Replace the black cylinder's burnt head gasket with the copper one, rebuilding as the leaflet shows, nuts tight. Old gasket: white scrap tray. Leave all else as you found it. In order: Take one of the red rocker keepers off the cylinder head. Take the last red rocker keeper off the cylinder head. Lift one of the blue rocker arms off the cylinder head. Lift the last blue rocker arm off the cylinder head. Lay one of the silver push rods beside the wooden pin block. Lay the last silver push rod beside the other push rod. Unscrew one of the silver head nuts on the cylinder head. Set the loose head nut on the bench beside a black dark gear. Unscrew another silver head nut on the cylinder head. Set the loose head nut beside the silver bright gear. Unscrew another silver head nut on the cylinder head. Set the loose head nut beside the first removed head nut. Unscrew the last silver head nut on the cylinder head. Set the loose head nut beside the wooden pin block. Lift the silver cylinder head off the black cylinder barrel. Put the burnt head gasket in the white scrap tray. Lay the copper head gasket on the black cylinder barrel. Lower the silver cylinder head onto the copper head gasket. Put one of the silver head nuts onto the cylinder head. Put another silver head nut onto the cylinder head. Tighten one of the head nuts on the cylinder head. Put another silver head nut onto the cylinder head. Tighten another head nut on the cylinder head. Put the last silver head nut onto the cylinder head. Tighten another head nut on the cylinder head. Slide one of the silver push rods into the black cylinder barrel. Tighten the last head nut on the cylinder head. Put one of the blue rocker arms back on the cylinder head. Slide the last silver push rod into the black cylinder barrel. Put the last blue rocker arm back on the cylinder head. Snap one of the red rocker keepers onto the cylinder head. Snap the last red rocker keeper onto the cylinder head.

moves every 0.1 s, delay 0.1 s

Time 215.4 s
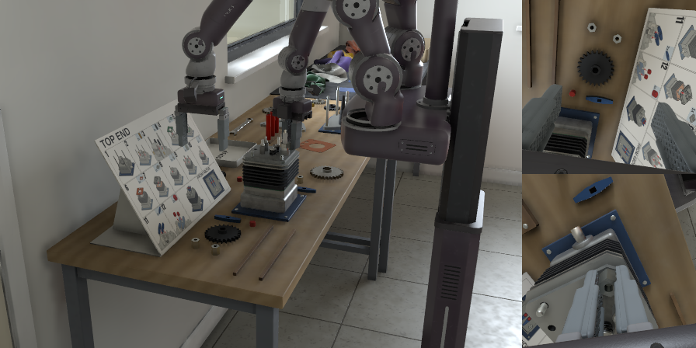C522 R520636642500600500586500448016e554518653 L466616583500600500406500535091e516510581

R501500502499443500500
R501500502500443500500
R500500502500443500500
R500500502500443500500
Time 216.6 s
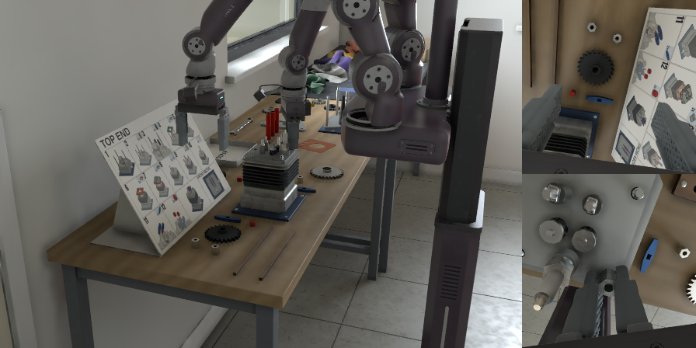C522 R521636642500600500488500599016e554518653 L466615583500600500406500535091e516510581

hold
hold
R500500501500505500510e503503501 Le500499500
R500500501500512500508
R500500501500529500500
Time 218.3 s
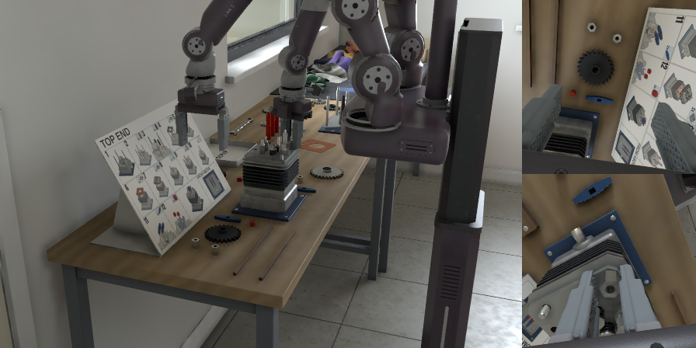C522 R520636642500600500571500430024e554518653 L466616583500600500406500535091e516510581

R501499500500557500500
R501499500500557500500
R502499501500557500500
R502499501500556500500e502502501 Le500499500
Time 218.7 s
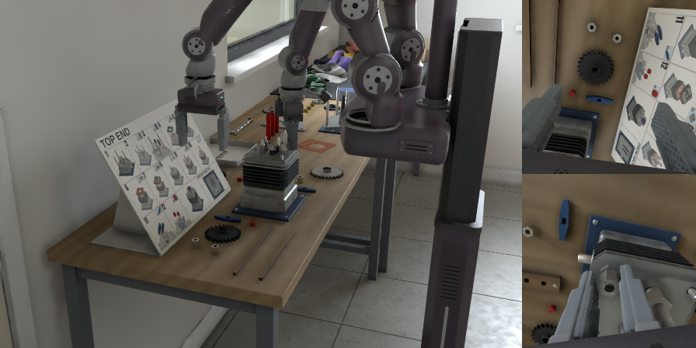C522 R520636642500600500492500400024e554518653 L466616583500600500406500535091e516510581

R501499500500556500500
R501500500500557500500
R501500501500557500500
R501499501500556500500
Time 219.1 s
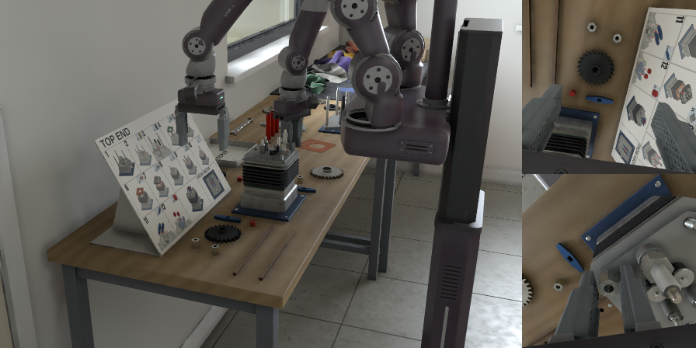C522 R520636642500600500419500441024e554519653 L466616583500600500406500535091e516510581

R501499500500556500500
R502499500500557500500
R502499500500552501488
R501499501500529501500
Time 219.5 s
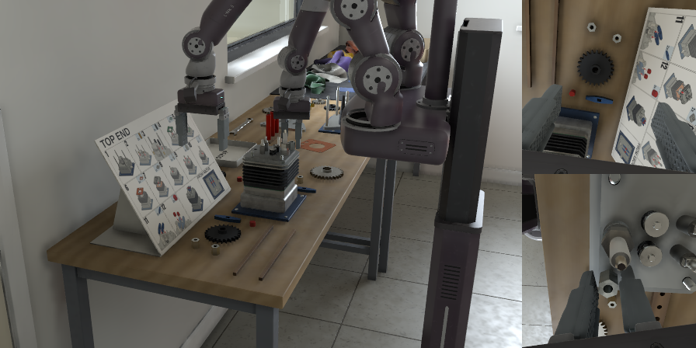C522 R520636642500600500402500522023e554519653 L466616583500600500406500535091e516510581

R500500501500501500500
R500500501500473500500
R500500501499452500500
R500500501499444500500
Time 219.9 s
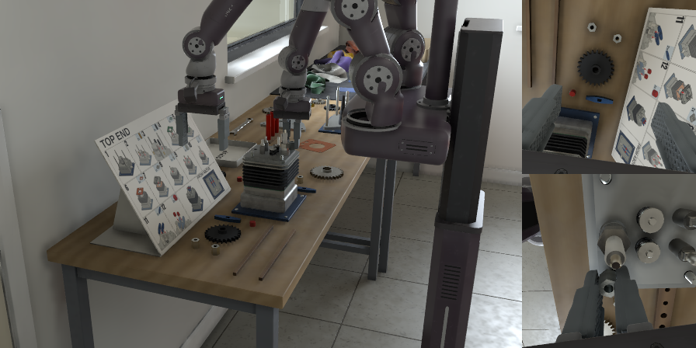C522 R521636642500600500401500510016e554518653 L467615583500600500406500535091e516510581

R501500501500442500500
R501500501500442500500
R501500501499443500500
R501500501499443500500
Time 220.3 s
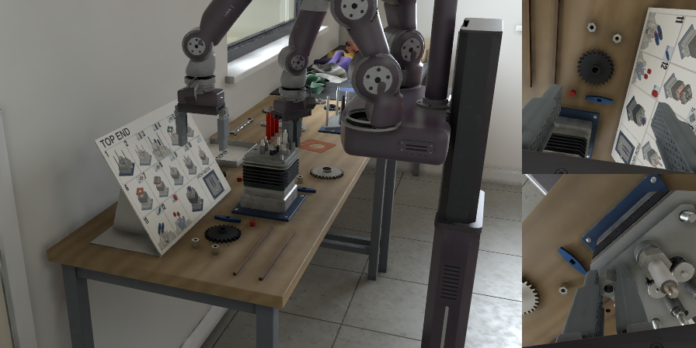C522 R520636642500600500428500431016e554518653 L466616583500600500406500535091e516510581

R501500501500443500500
R501500501500443500500
R501500501500443500500
R501500501500443500500
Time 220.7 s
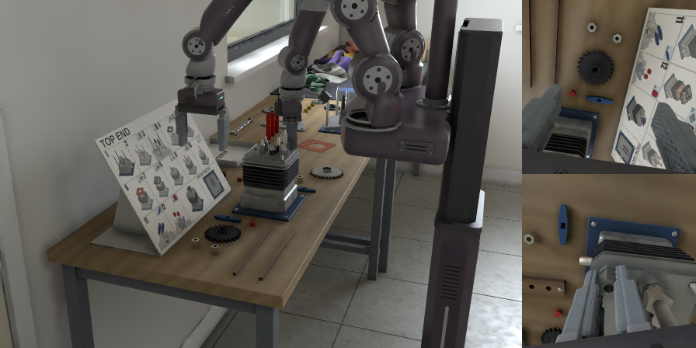C522 R520636642500600500506500400016e554518653 L466616583500600500406500535091e516510581

R501500501500443500500
R501500502499444500500
R501500502499444500500e503502502 Le500499500
R501500502500443500500
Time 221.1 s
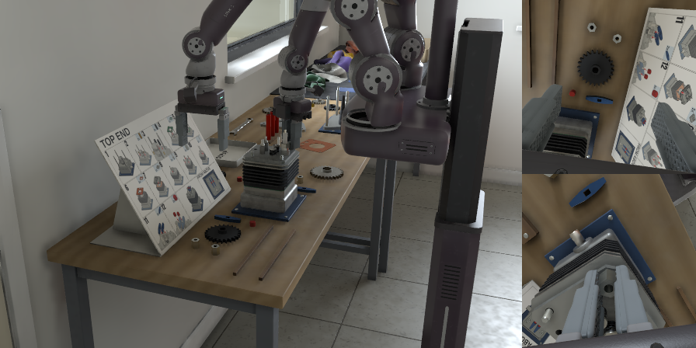C522 R520636642500600500579500439016e554518653 L466616583500600500406500535091e516510581

R501500502500443501500
R501500502500443501500
R501500502500443500500
R501500502500443500500
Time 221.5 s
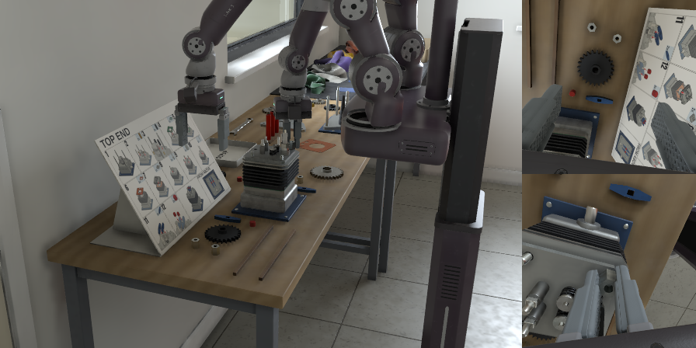C522 R521636642500600500598500521016e555519653 L466616583500600500406500535091e516510581

R500500502500443500500
R500500502500444500500
R500500502499444500500
R500500502499443500500
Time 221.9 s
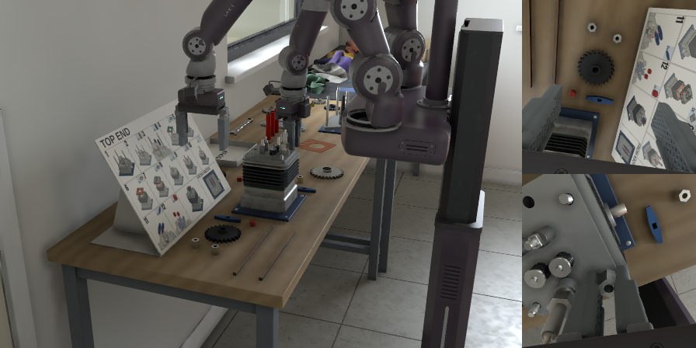C522 R521635642500600500548500588016e554519653 L467615583500600500406500535091e516510581

R500500502500447500500
R500500501500467500500
hold
hold
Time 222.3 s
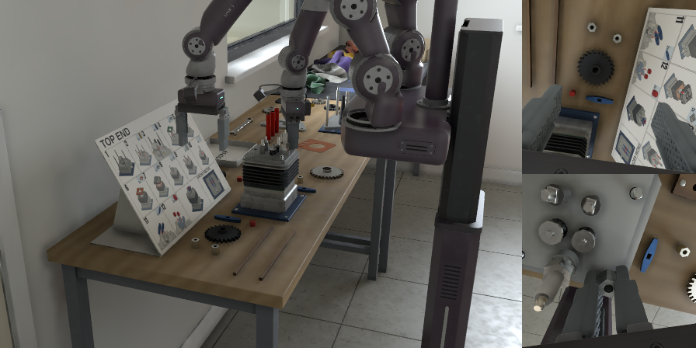C522 R521635642500600500489500599016e554518653 L467615583500600500406500535091e516510581

R500501501500500501500
hold
hold
R500500501500504500510
R500500501500512500508
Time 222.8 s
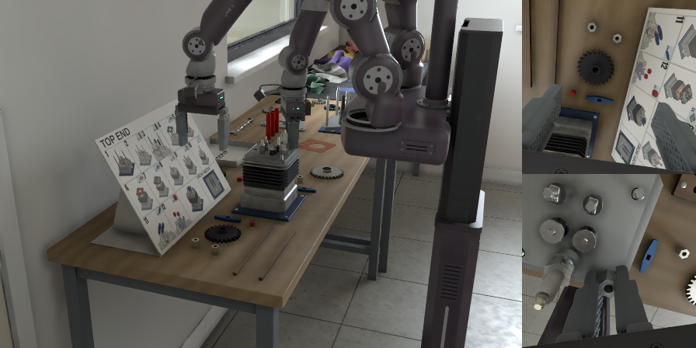C522 R521635642500600500489500599022e554518653 L467616583500600500406500535091e516510581

R500500501500530501500
R501500501500547501500
R502499500500555500500
R502499500500557500500
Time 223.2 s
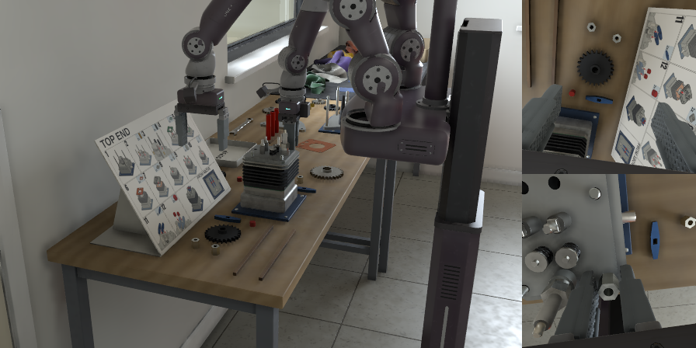C522 R520636642500600500540500592024e554519653 L466616583500600500406500535091e516510581

R501499501500557500500
R501499501500556500500
R502500500500556500500
R502500500500557500500
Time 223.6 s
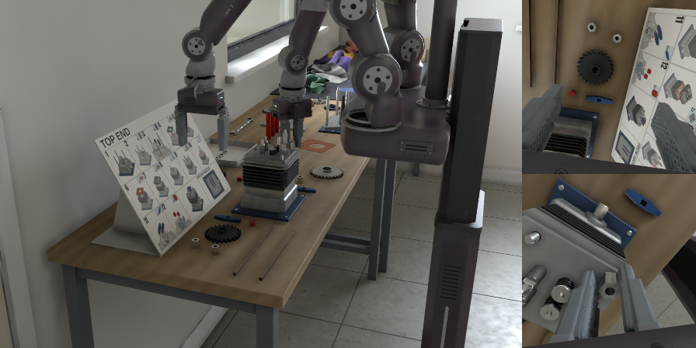C522 R520636642500600500596500529024e554518653 L466616583500600500406500535091e516510581

R501499501500557500500
R501499501500556500500
R502499500500556499500
R501499500500557499500e502502501 Le500499500
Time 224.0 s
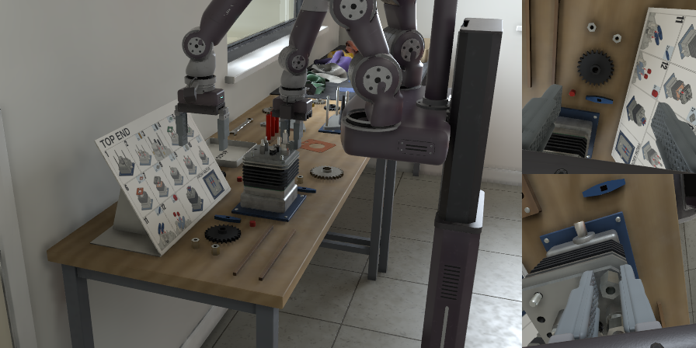C522 R520636642500600500585500447024e554518653 L466616583500600500406500535091e516510581

R501499501500557500500
R501500501500557500500
R502500500500557500500
R501499500500556500500
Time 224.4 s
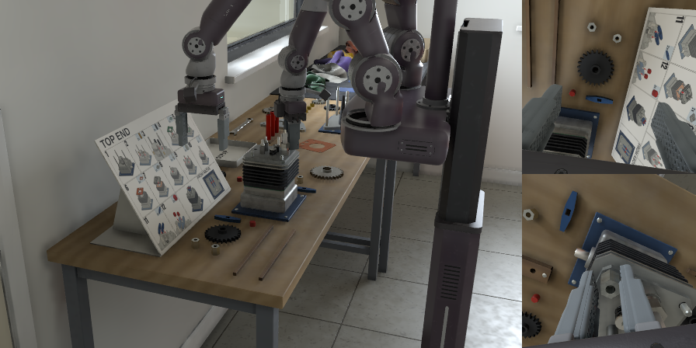C522 R520636642500600500514500401024e554519653 L466616583500600500406500535091e516510581

R501499500500556500500
R501500501500557500500
R501500501500557500500
R501499500500556500500
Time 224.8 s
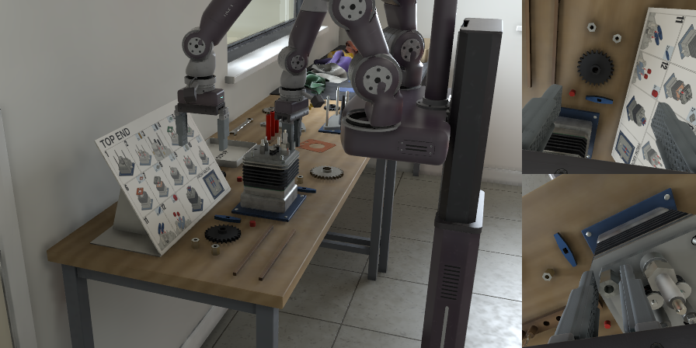C522 R520636642500600500434500425024e554519653 L466616583500600500406500535091e516510581

R502499500500556500500
R502499501500557500500
R501499501500557500500
R501499500501552500488
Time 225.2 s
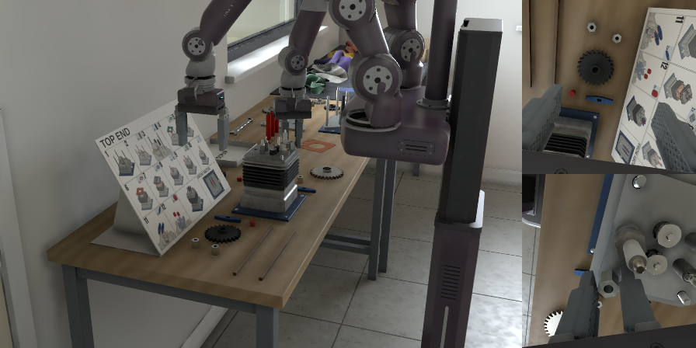C522 R520636642500600500400500501024e554518653 L466616583500600500406500535091e516510581

R501499500501529500500
R500499500500501501500
R500499500499472501500
R500499500499452501500
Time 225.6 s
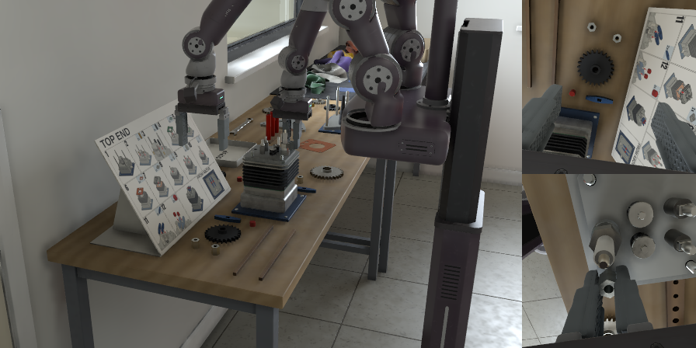C522 R521636642500600500404500528016e554518653 L466615583500600500406500535091e516510581

R500499500500445500500
R501499500500443500500
R501500500500443500500
R501500500500443500500e503502501 Le500499500
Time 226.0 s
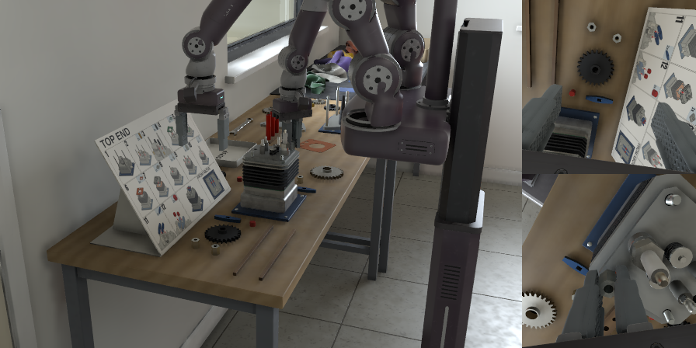C522 R520636642500600500415500448016e554518653 L466616583500600500406500535091e516510581

R501500501499443500500
R501500501499444500500
R501500501500444500500
R502500501500443500500
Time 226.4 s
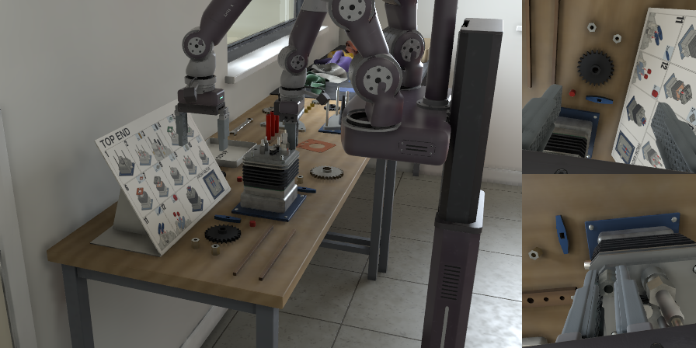C522 R520636642500600500484500401016e554519653 L466616583500600500406500535091e516510581

R502500501500443500500
R502500501500443500500
R501500502499444500500
R501500502499444500500
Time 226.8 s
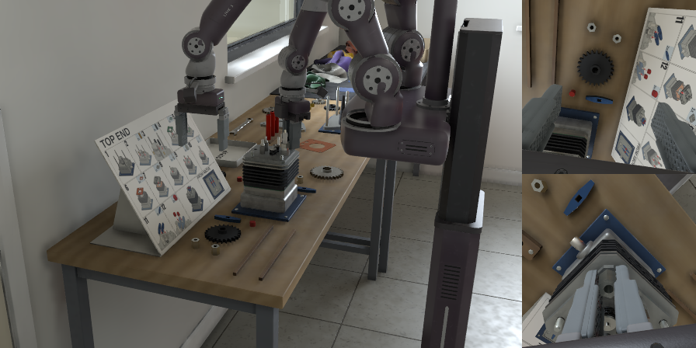C522 R520636642500600500565500424016e555519653 L466616583500600500406500535091e516510581

R501500502500443500500
R501500502500443500500
R501500502500443501500
R501500502500443501500
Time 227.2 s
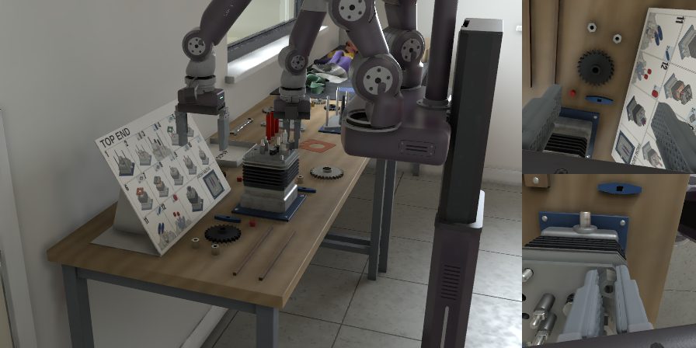C522 R521636642500600500600500499016e554519653 L466616583500600500406500535091e516509581

R500500502500443500500
R500500502500443500500
R500500502499444500500
R500500502499444500500
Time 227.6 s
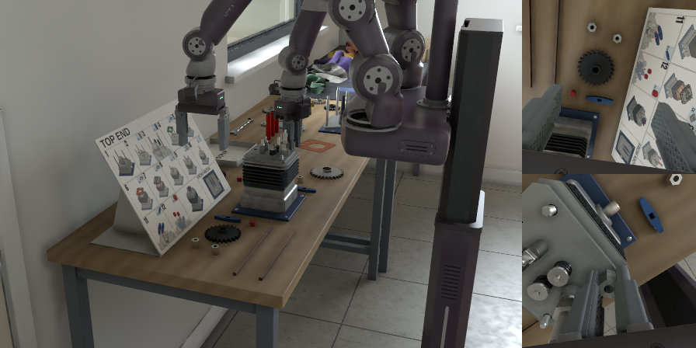C522 R521636642500600500566500576016e554518653 L467615583500600500406500535091e516509581

R500500502500443501500
R500500502500447501500
R500500501500467500500
hold
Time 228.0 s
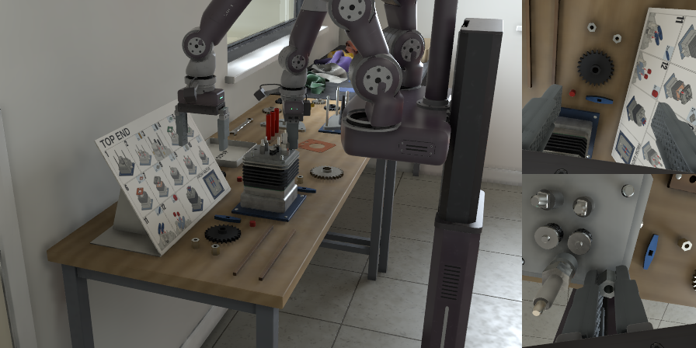C522 R521635642500600500493500600016e554518653 L466616583500600500406500535091e516510581

hold
hold
R500500501500504501510
R500500501500511501508
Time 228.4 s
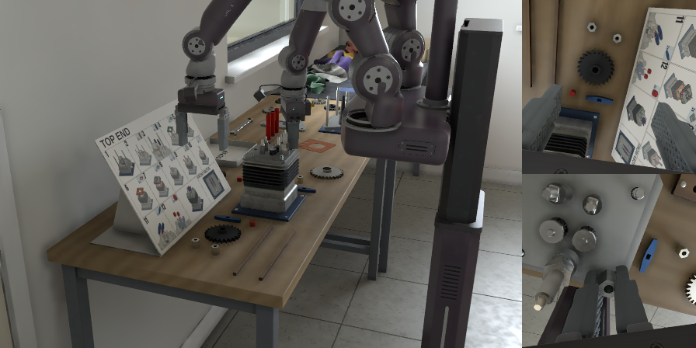C522 R521635642500600500489500599016e554518653 L466616583500600500406500535091e516510581

R500500501500530500500
R500500501500548500500
R500500501500556501500
R500500502500557501500
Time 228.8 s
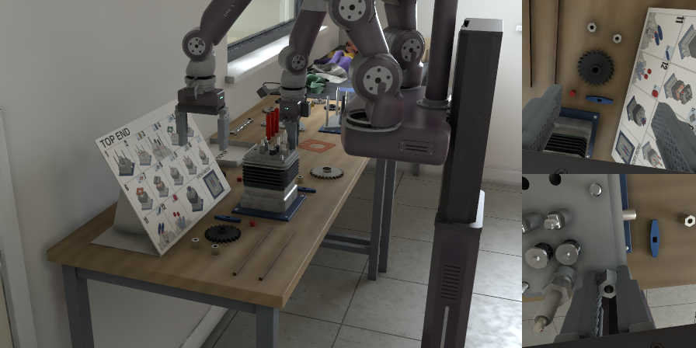C522 R521636642500600500540500592024e554518653 L466616583500600500406500535091e516510581

R501500501500557500500
R501499500500557500500
R502499500500557500500
R502499500500557500500
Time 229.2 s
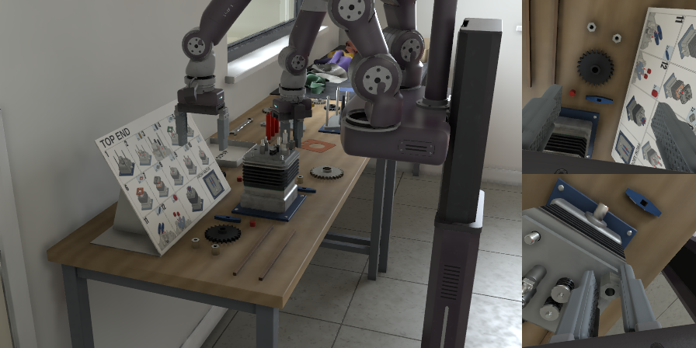C522 R520636642500600500596500529024e554518653 L466616583500600500406500535091e516509581

R501499501500556500500
R501499501500556500500
R501500501500557500500
R501500500500557500500
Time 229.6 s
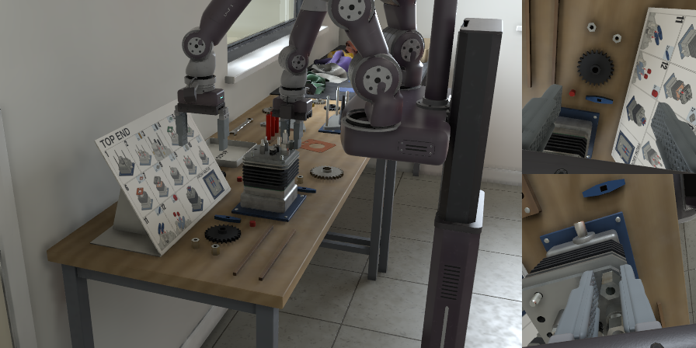C522 R520636642500600500584500446024e554518653 L466616583500600500406500535091e516509581

R501499500500556500500
R502499500500556500500
R502500501500557500500
R501500501500557500500
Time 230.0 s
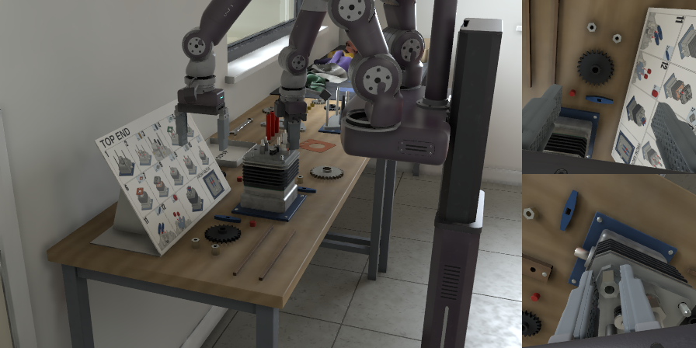C522 R520636642500600501514501401024e554518653 L466616583500600500406500535091e516509581

R501499501499557500500
R501499500499556500500
R501499500500556500500
R502499500500557500500
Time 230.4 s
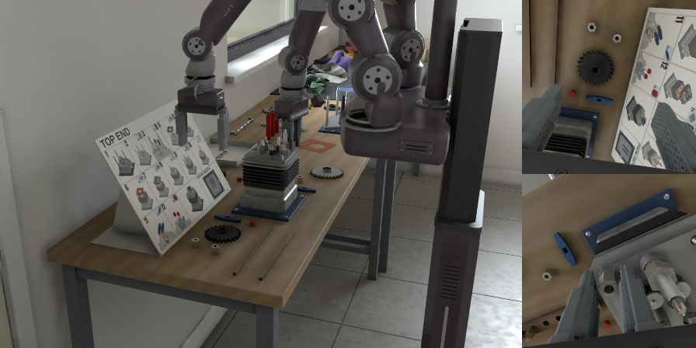C522 R520636642500600500434500425024e554518653 L466616583500600500406500535091e516509581

R502499501500557500500
R501499501500556500500
R501500500500556500500e502502501 Le500499500
R501500500500552500476
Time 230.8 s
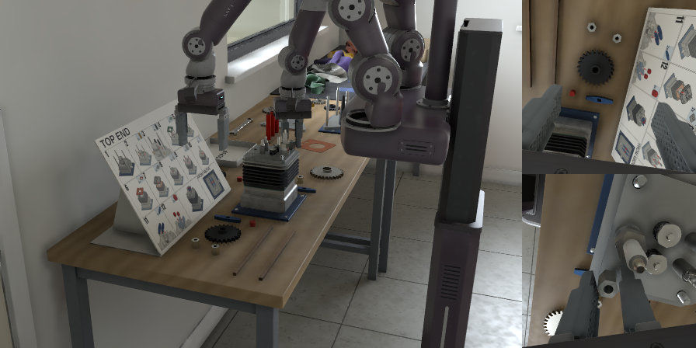C522 R520636642500600500400500501024e553518653 L466616583500600500406500535091e516509581

R502499501500529500500
R500499501500501501500
R500499501500474501500
R500499501500455500500
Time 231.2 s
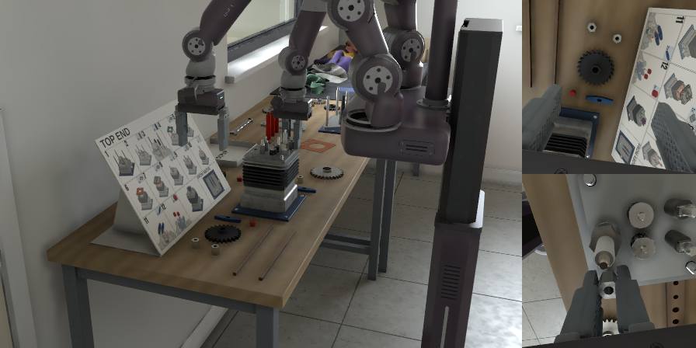C522 R521636642500600500404500528018e554518653 L466616583500600500406500535091e516509581

R500499501500447500500
R501499501500445501500
R501499501500445500500
R501499501500445500500
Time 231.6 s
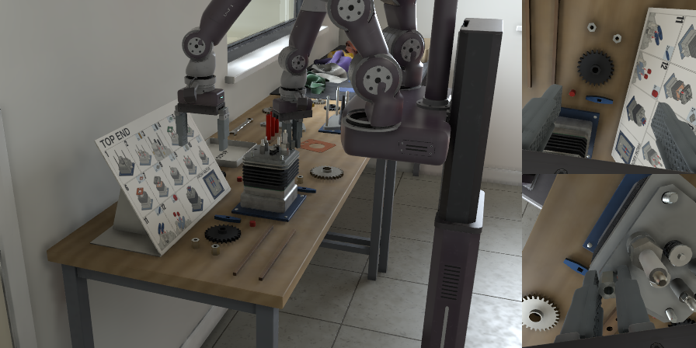C522 R520636642500600500413500452018e554518653 L466616583500600500406500535091e516509581

R501499501500446500500
R501499501500446500500
R501499501499446500500
R501499501500446500500
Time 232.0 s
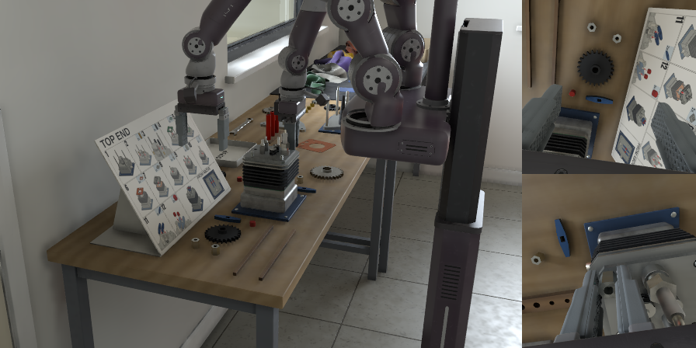C522 R520636642500600500476500403018e554518653 L466616583500600500406500535091e516509581

R501499501500446500500
R501499501499446500500
R501499501500446500500
R501499502500446500500
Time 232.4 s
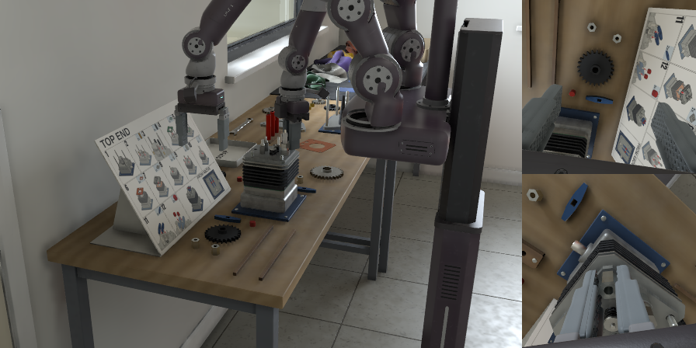C522 R520636642500600500555500416018e554518653 L466616583500600500406500535091e516509581

R501499502499446500500
R501499502500446500500
R501499502500446500500
R501499502500447500500
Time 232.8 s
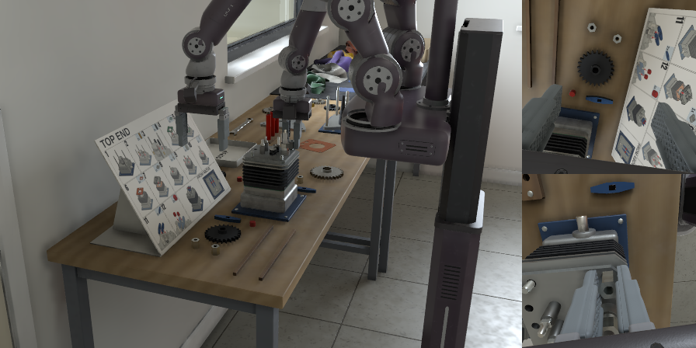C522 R521636642500600500599500483018e554518653 L466616583500600500406500535091e516509581

R501499502500447500500
R501500502500446500500
R500500502500445500500
R500499502500450500500
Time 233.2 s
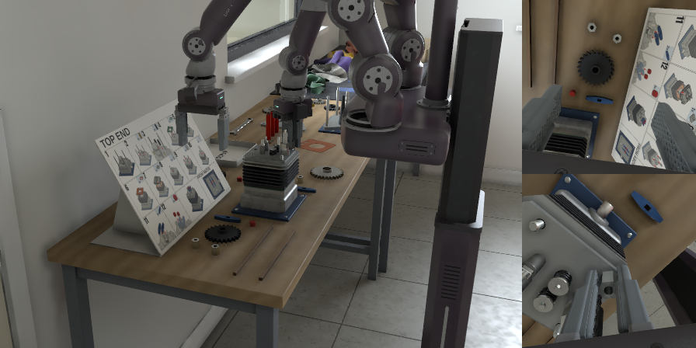C522 R521636642500600500580500560018e554518653 L466615583500600500406500535091e516509581

R500497502500469500500
R501495501500489500500
R500495501
hold
